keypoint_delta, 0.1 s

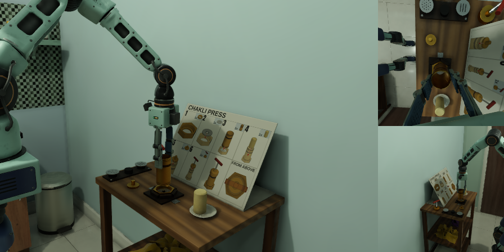R -72 373 978, 1 100 1, 47 -1 88, 49. Base. Camera 501, 1 25 97, 100 -4 0

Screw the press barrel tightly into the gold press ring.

R502505495510500506489500495
